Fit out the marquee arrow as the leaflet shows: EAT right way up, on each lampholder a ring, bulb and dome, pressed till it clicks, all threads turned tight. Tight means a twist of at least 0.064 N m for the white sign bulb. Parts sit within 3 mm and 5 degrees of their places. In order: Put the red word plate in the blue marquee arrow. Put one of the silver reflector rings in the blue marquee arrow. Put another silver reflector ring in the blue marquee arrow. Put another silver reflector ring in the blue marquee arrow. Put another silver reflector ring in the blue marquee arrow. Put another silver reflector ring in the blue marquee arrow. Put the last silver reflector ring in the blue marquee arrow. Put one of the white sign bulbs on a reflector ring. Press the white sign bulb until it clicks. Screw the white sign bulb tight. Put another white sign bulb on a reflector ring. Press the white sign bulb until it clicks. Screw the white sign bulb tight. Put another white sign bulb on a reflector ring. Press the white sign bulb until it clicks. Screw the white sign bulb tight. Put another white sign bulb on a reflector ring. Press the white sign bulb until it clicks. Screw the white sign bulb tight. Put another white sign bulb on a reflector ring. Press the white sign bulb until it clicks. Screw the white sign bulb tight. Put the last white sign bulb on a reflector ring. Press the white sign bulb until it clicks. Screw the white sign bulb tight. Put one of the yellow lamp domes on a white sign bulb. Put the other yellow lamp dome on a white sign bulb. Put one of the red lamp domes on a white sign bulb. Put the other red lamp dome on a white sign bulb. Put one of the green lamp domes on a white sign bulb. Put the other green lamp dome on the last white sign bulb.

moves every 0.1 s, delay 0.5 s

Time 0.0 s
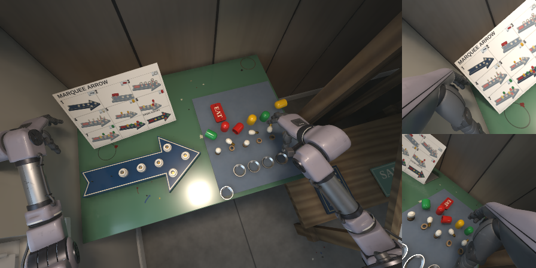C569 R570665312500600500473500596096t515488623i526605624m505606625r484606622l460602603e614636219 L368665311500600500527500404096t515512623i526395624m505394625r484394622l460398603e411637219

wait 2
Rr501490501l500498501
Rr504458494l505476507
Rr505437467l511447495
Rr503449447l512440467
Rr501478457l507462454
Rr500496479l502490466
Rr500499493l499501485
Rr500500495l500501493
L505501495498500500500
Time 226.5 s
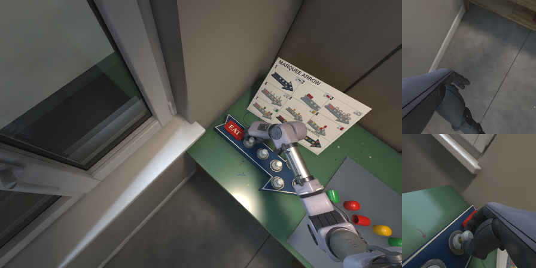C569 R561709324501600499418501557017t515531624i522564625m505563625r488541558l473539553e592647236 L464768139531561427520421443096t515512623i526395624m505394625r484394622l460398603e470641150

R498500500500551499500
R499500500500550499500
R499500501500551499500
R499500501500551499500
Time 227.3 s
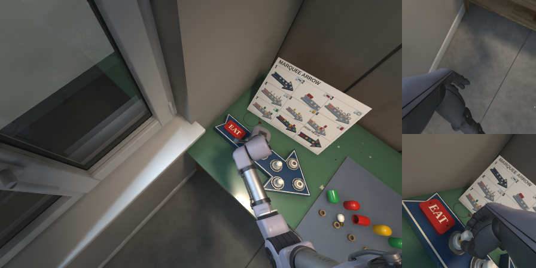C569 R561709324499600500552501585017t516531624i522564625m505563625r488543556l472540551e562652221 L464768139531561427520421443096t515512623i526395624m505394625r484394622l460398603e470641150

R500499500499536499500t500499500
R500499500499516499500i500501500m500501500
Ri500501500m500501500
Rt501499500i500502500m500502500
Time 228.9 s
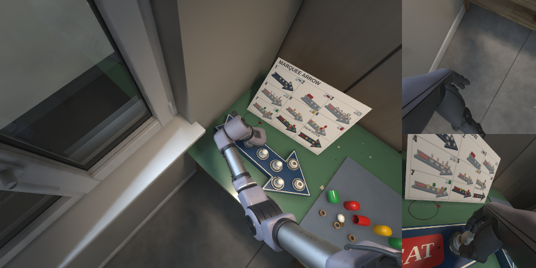C569 R561710324500600500598500518033t515522624i523571625m505571625r489540565l473538559e549649242 L464768139531561427520421443096t515512623i526395624m505394625r484394622l460398603e470641150

R500499500501450501500
R501499499501449501500
R501499499500448501500
R501499500500450501500
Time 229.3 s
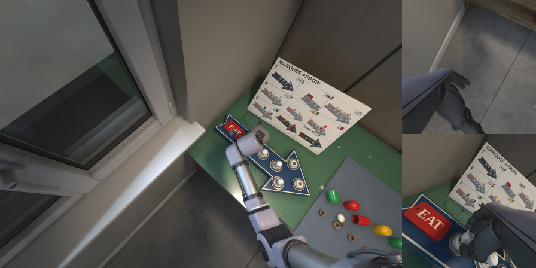C569 R561710324500600499559500581034t515522624i523571625m505572625r489540566l473538559e557652226 L464768139531561427520421443096t515512623i526395624m505394625r484394622l460398603e470641150

R500499501500449501500
R500499500500449502500
R500499500499449502500
R500499500499448501500
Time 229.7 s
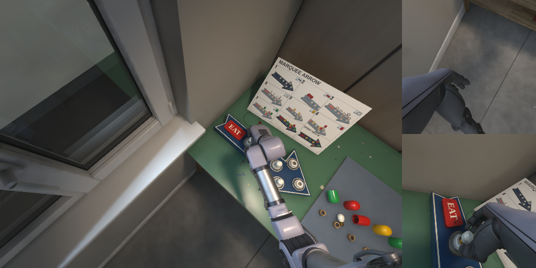C569 R561710324501600500488500599034t515522624i523571625m505572625r489540566l473538559e572652220 L464768139531561427520421443096t515512623i526395624m505394625r484394622l460398603e470641150

R500499501500449501500
R500499501499449502500
R501499501499449501500
R500499501499448501500t500501500
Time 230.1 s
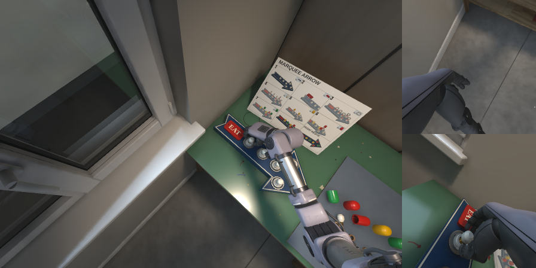C569 R561710324501600500424501565034t515522624i523571625m505572625r489540566l473538559e589649229 L464768139531561427520421443096t515512623i526395624m505394625r484394622l460398603e470641150

R499499500499449500500t500504500i500496500m500497500
R499499500499449500500t500508500i499493500m500493500
R499499500499449499500t500505500i499493500m500490500
R499499501499450499500t500504500i500495500m500496500
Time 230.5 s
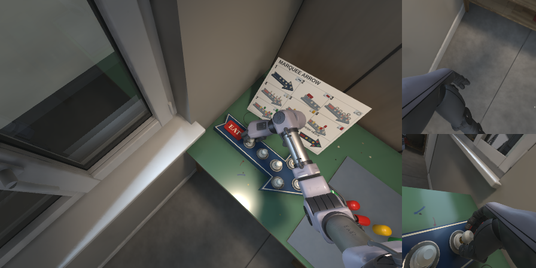C569 R562710324501600500400501494034t515522624i523571625m505572625r489540566l473538559e590645248 L464768139531561427520421443096t515512623i526395624m505394625r484394622l460398603e470641150

R498499500499478499500t500504500i500499500m500501500
R500499500499519499500t500501500i500498500m500499500
R502500498499543499500t500507498i500495498m500496499r500500499l500500499
R501500498499550500500t502513496i499491498m500492498r500500497l500500497
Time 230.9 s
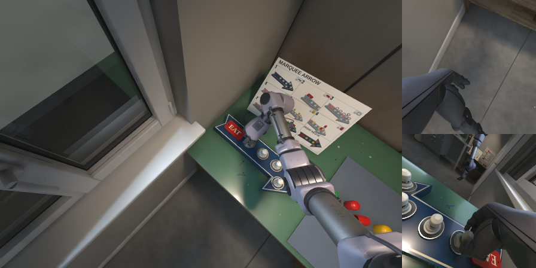C569 R562710324499600501430500428024t515528624i522566625m505567625r489540566l473538559e576639266 L464768139531561427520421443096t515512623i526395624m505394625r484394622l460398603e470641150

R499500499500551501500t502516495i499491497m500491497
R499500500501551501500r500500497
R499500500501552501500t501516495i499491498m500491497r500500497l500500498
R499500500500552501500i499491498l500500498
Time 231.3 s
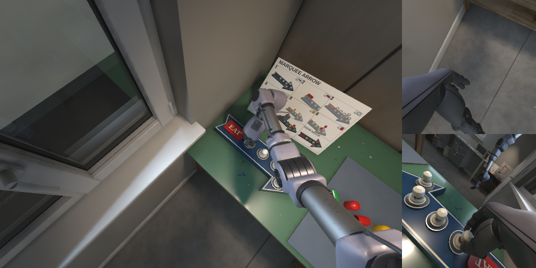C569 R562710324501600500437500422021t515529625i522565626m505565625r489540566l473538559e569636272 L464768139531561427520421443096t515512623i526395624m505394625r484394622l460398603e470641150

R499500500501552501500m500492497r500500497l500500498
R499500500501551501500r500501497l500501498
R499500500501552501500
R499500501501552500500t502516495r500501498l500501498
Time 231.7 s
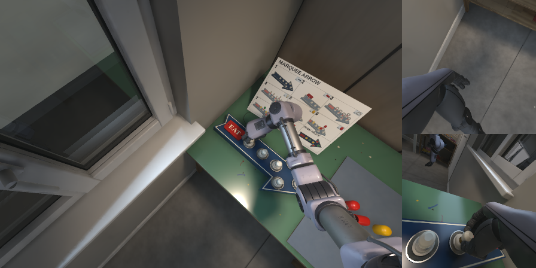C569 R561710324501600500401501485017t515531624i522563625m505563625r489540563l473538556e585643256 L464768139531561427520421443096t515512623i526395624m505394625r484394622l460398603e470641150

R500500501501550499500
R500500501501550499500r500501498l500501498
R500500501501551499500
R499500501501551499500
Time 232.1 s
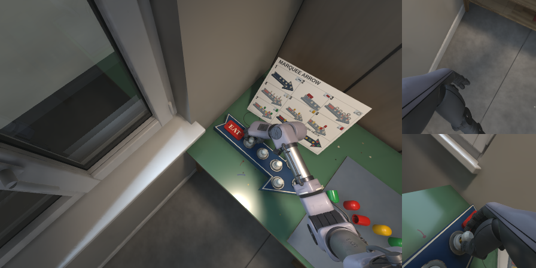C569 R561710324500600499418501558017t515531624i522563626m505563625r488541559l473538554e592647236 L464768139531561427520421443096t515512623i526395624m505394625r484394622l460398603e470641150

R499500501501552499500
R500500501500551499500
R500500501500551499500
R500500501500552499500
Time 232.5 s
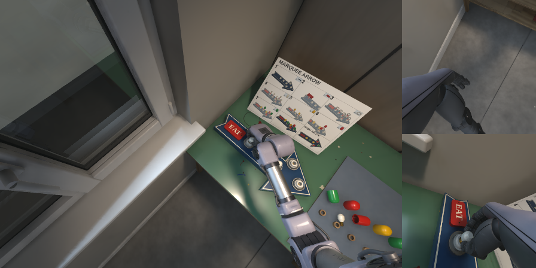C569 R561710324499600499479501598017t515530624i522563626m505563625r488542557l472539552e579651222 L464768139531561427520421443096t515512623i526395624m505394625r484394622l460398603e470641150

R500500501500551499500
R500500501499551499500t502514496i499493498m500493497r500501500l500501500
R500500501499551499500t501506498i500497499m500497499
R500500501499550499500t501500500i500501500m500501500r500499500l500499500
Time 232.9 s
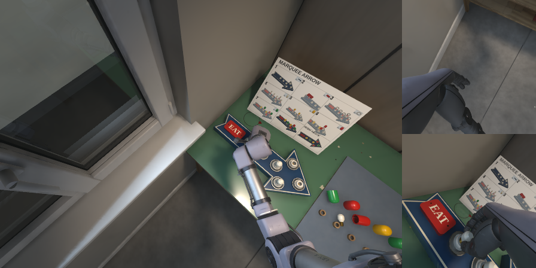C569 R561710324499600500552501585017t515530624i522563626m505563625r488542556l472540551e562652222 L464768139531561427520421443096t515512623i526395624m505394625r484394622l460398603e470641150

R500499500499537499500t500499500r500499500l500499500
R500499500499516499500i500501500m500501500
Ri500501500
Rt500499500i500502500m500501500
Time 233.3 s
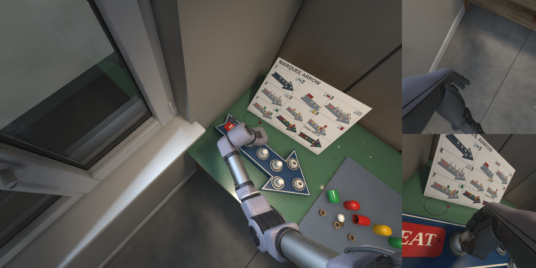C569 R561710325499600501596501527017t515530624i522563626m505563625r488543556l472540551e551650235 L464768139531561427520421443096t515512623i526395624m505394625r484394622l460398603e470641150

Rt500495500i501506500m500505500r500500502l500500501
Rt501492500i501507500m500506500r500499505l500499504
Rt501495500r500498506l500499504
Ri500502500r500499506l500499505
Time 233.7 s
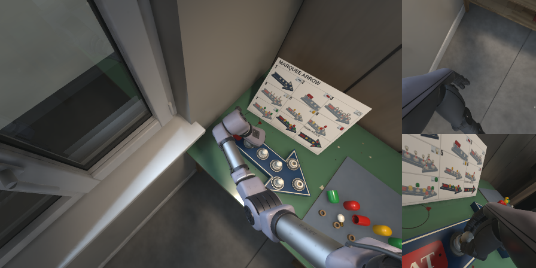C569 R561710325501600501599499485021t515528624i522564626m505565626r488542556l472539551e548646249 L464768139531561427520421443096t515512623i526395624m505394625r484394622l460398603e470641150

Rt500501500r500499505l500499504
R500500500500485501500l500499504
R499500500500465501500r500500502
R499501498500453500500
